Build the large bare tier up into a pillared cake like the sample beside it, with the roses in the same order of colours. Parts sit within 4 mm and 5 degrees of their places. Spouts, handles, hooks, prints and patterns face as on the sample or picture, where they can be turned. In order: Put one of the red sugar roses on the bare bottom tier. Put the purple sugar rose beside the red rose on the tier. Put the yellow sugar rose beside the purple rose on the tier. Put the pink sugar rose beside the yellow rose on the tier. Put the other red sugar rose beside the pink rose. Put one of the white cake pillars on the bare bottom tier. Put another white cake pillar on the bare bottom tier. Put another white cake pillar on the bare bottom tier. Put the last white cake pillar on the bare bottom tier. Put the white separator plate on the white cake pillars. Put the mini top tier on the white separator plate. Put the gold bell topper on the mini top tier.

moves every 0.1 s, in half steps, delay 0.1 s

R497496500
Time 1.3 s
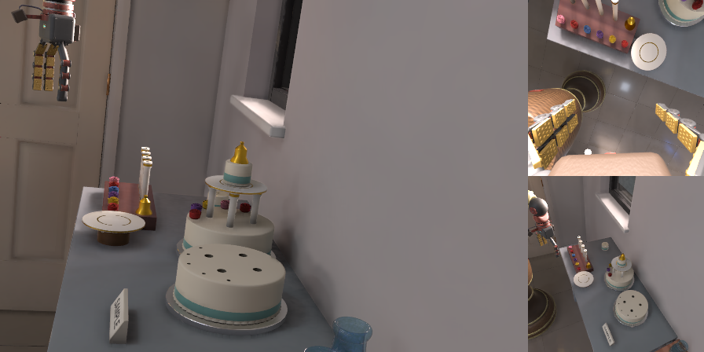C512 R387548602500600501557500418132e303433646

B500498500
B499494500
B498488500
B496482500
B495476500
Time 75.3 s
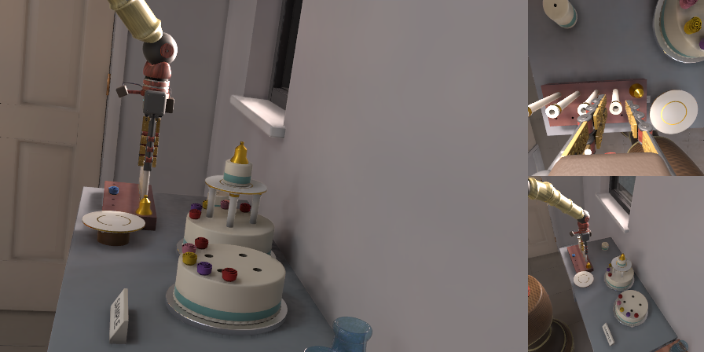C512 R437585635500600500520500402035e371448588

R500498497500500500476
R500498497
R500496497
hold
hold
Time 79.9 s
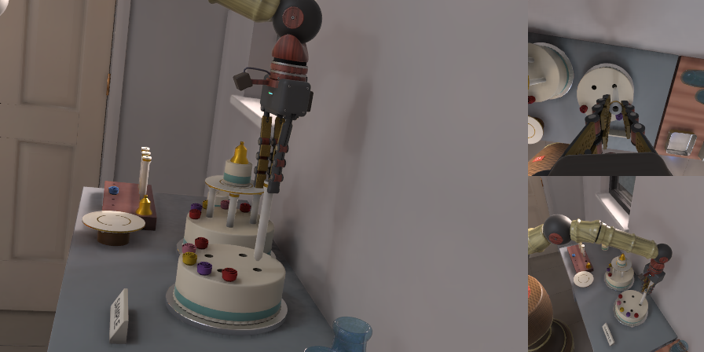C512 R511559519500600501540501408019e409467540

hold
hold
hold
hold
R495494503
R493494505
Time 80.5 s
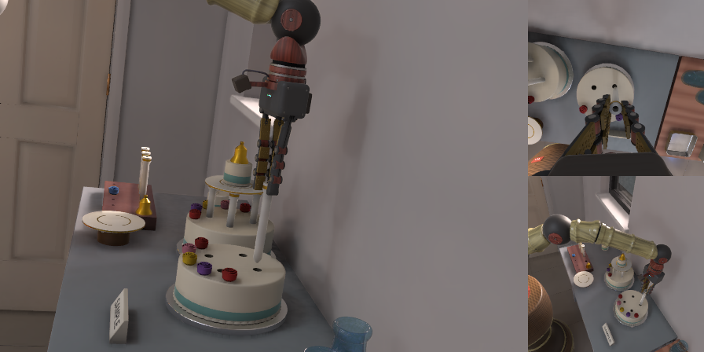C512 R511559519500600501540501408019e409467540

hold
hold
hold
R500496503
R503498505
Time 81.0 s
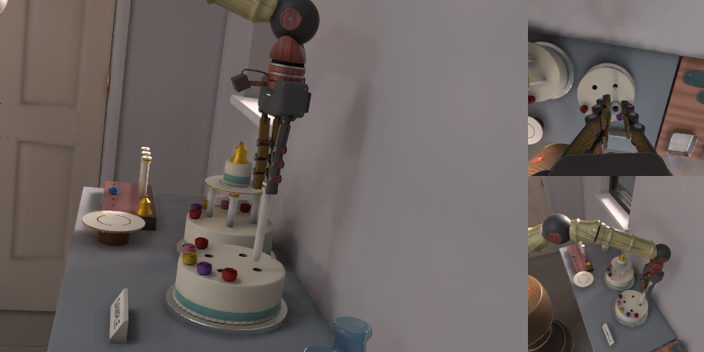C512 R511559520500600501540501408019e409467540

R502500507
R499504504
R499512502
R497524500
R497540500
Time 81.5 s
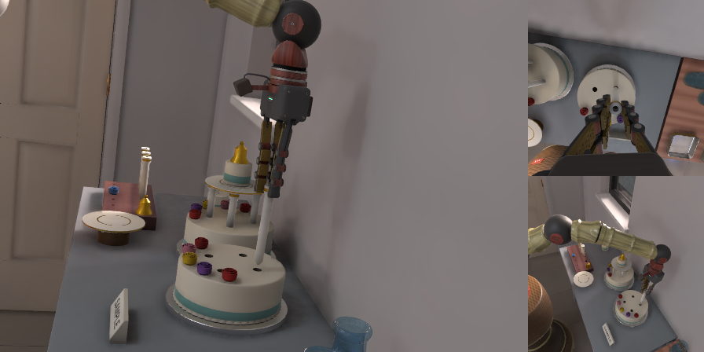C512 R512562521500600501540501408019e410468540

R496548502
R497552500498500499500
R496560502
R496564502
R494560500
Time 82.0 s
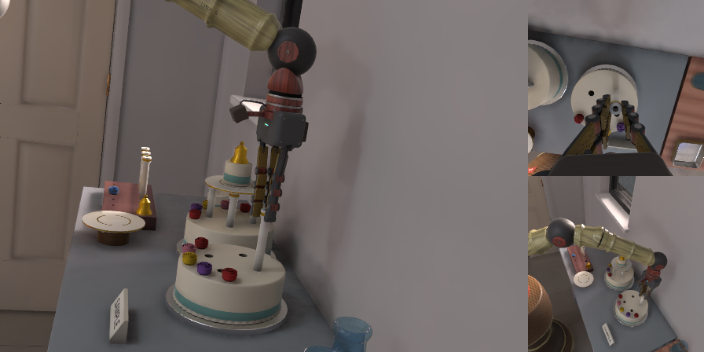C512 R512574521500600500540500408019e413472540

R494548500
R492534501
R492518501
hold
hold
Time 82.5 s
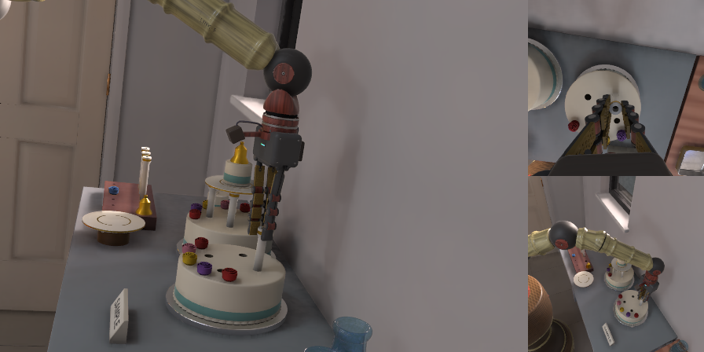C512 R511581521501600500540500408019e414474540

hold
R494504500500500503515
R496498502
R497496500
R496496502500500500500
hold
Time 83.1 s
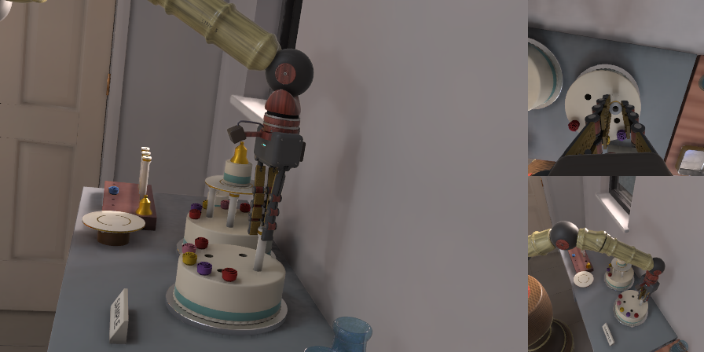C512 R512581521499600500540501408020e414474540

hold
hold
hold
hold
R497482500
R496468502
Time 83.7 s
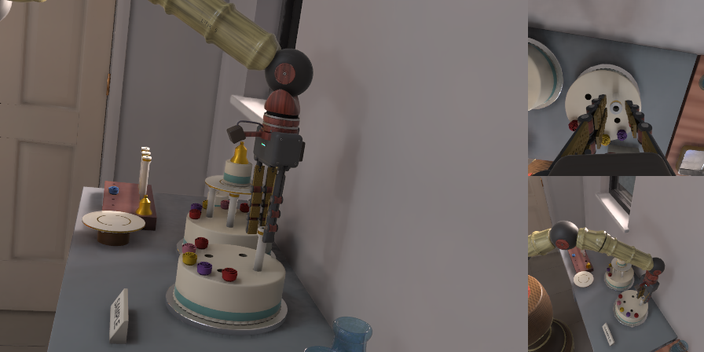C512 R511581521500600500540500408034e414474540

R495454503
R488456511
R476462534500502500500
R462470562500504500500
R448480585500504500500
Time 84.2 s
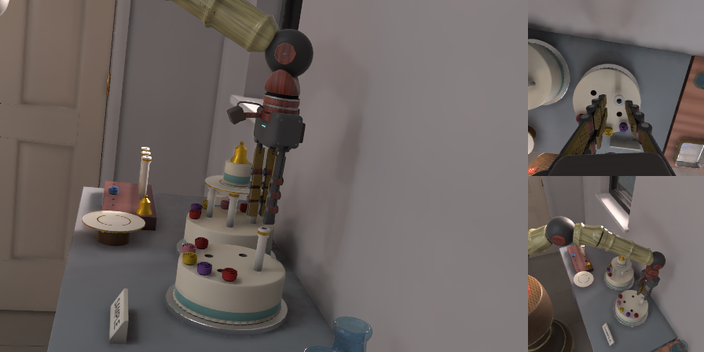C512 R510572523500600500539500408034e410469542

R442486598500504500500
R437492601500504500500
R438492600500504500500
R438494600502504501500
R441492599502504501500
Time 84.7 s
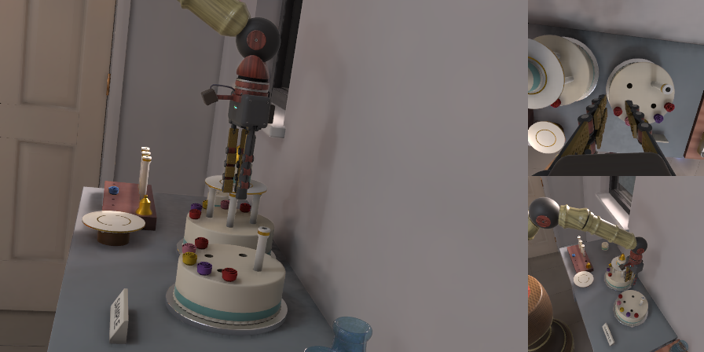C512 R495570548501600500536499407034e398457553

R439494601502504501500
R439492601502504501500
R437492601502504501500
R438492600502504501500
R439494601502504501500
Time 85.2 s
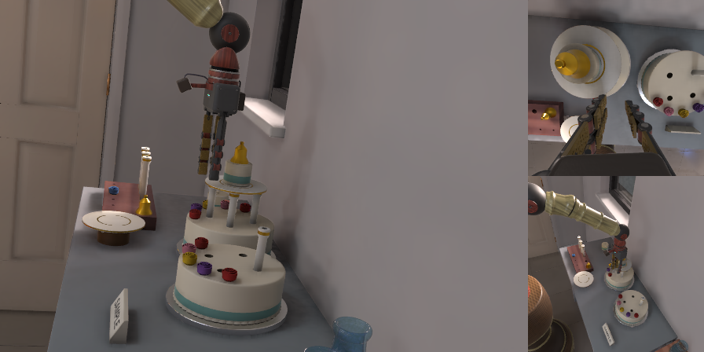C512 R480569574500600500532500405034e387449564

R439494601502506501500
R438494602
R438492602501504498500
R438492600501504498500
R438492600502504501500
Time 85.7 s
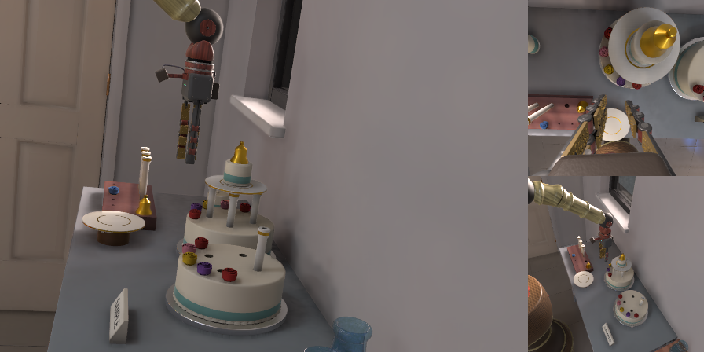C512 R464568600500600499528499404034e377445573

R439494601502504501500
R442494601502504501500
R441494599502504501500
R439494601502504501500
R438502600503504500500
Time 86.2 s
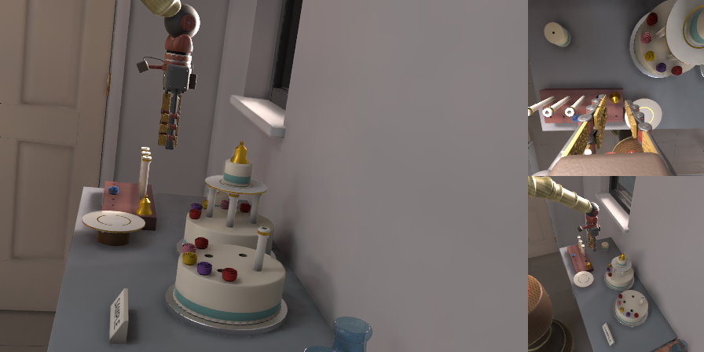C512 R449567626500600499525499403034e369443581

R442510595503506500500
R452526577
R465536559503502503500
R481540531503502503500
R495532509
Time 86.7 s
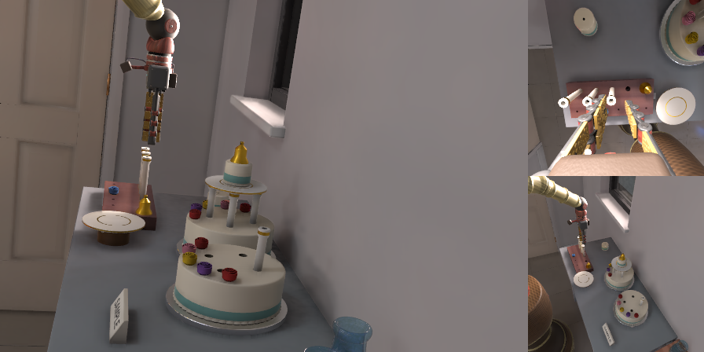C512 R435572648500600499521499402034e367445591

R500516497
R500504494
R500496497
hold
hold
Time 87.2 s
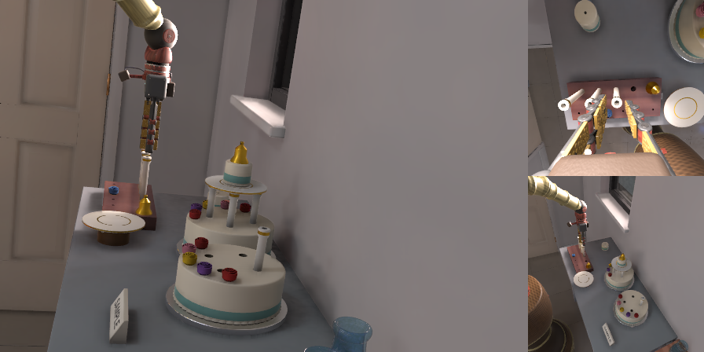C512 R434577650500600500521500402034e368447593

hold
R501498496
R502498491
hold
hold
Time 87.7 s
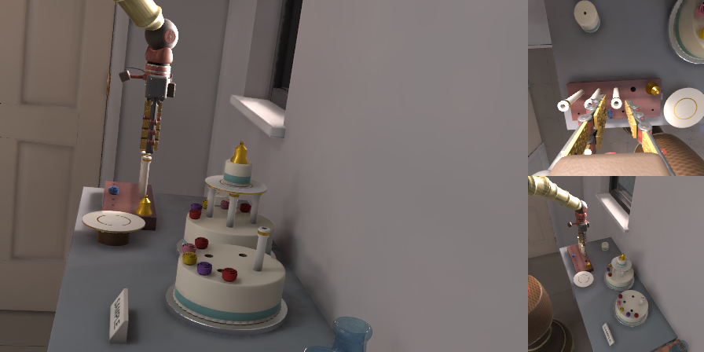C512 R435577649500600500521500402034e369447593

hold
R497500497
R494506498
R494510498
R497514497
R498520496
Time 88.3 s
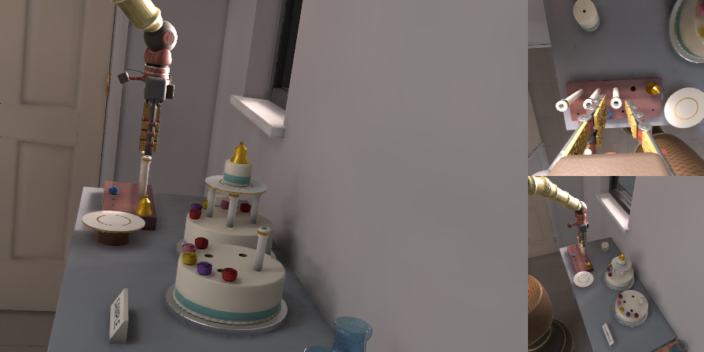C512 R434578649500600500521500402034e369447593

R498526496
R500524497
R500516497
R500506497
R498500496
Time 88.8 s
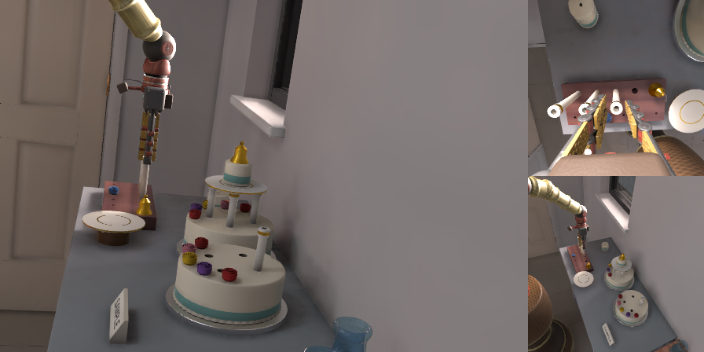C512 R434585649500600500521500402034e371450595

hold
R500498497500500500477
R500496497
hold
hold
hold
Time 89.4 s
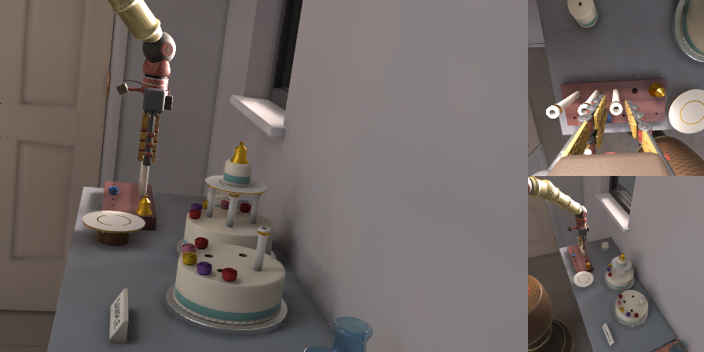C512 R434585649500600500521500402033e371450595

hold
hold
hold
hold
hold
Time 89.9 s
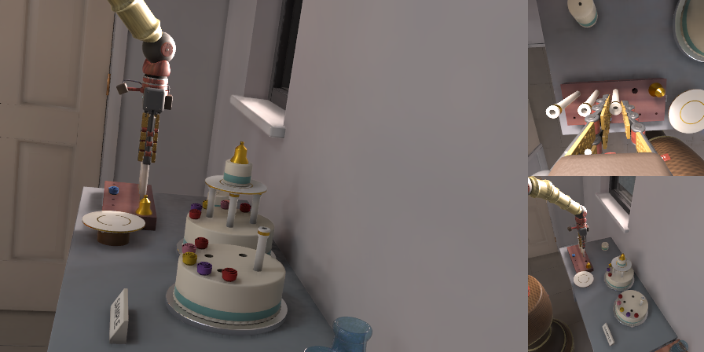C512 R434585649500600500521500402019e371450595

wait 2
R500484497
R500468497
R500448497
R500436494
R505430485
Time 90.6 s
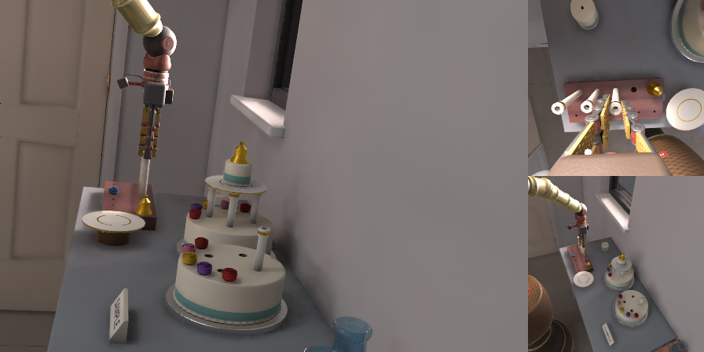C512 R434580649500600500521500402019e369448593

R509434471500498500500
R524442444500496500500
R535454417
R542466399499496502500
R543476395499496502500
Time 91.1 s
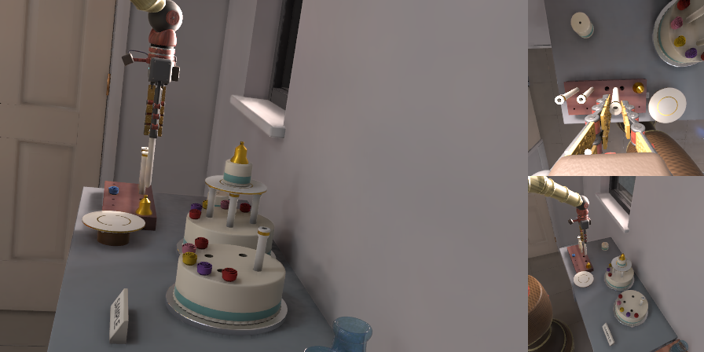C512 R439565639500600500522500403019e365442584

R545480396498496499500
R543484395498496499500
R545486393498496499500
R545486393498496499500
R545484393497496500500
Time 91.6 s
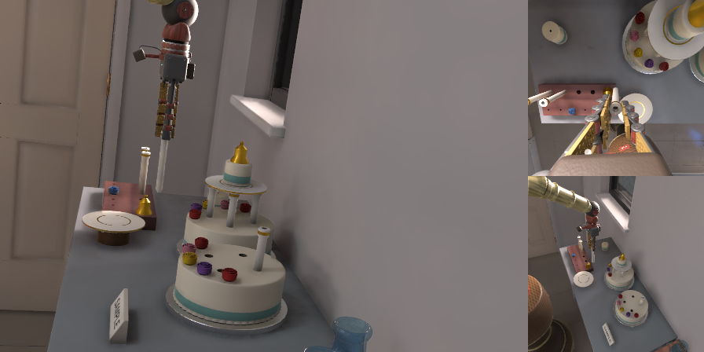C512 R450560612500600501526501403019e366440574

R545484393497496500500
R546484394498496499500
R545486396498496499500
R543486395498496499500
R543486395498496499500
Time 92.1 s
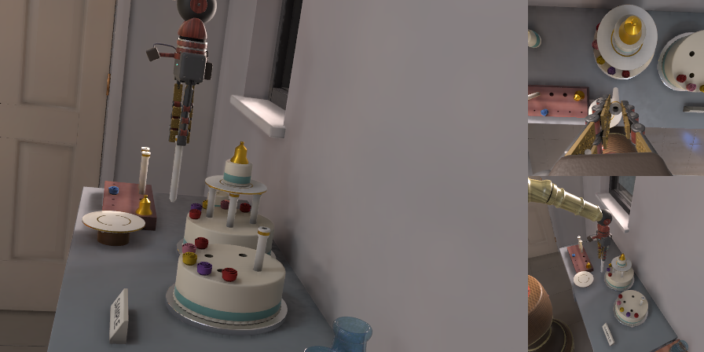C512 R463557585500600501530501404019e370441566

R543484395498496499500
R545484396497496500500
R543484397497496500500
R543486397497496500500
R543486397498496499500
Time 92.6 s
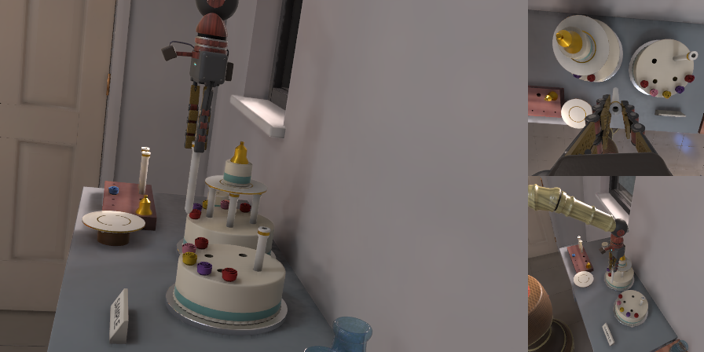C512 R475554558499600501533501406019e378443558

R542484396498496499500
R541484398498496499500
R541486398498496499500
R542494399498496499500
R542504402498496499500
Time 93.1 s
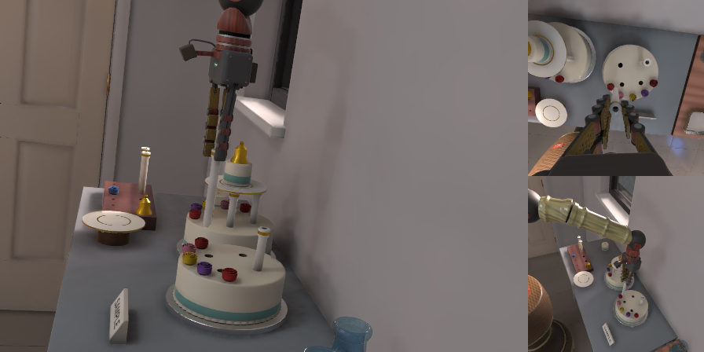C512 R487551531499600501537501407019e388449547

R532520420498496499500
R524530441
R509534471498498499500
R499528492
R496516502
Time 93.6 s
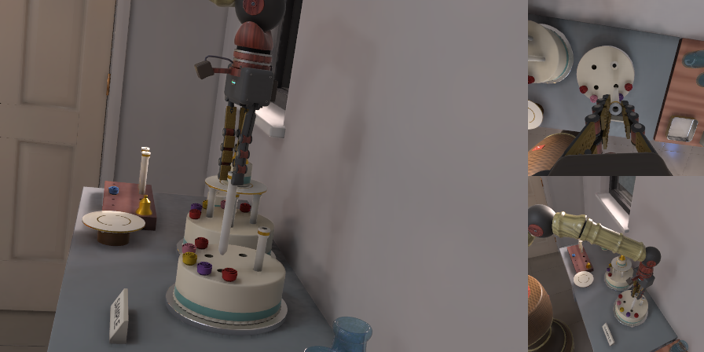C512 R495557513499600501539501408019e397457539

hold
hold
hold
hold
Re508496499
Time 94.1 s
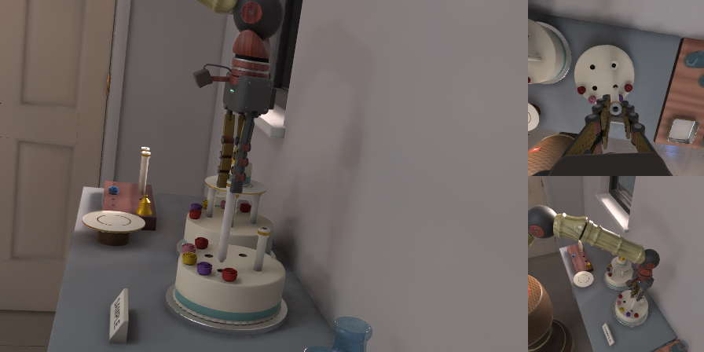C512 R495559513500600500539500408019e398458539

hold
hold
R497500503
R499506504
R499516504
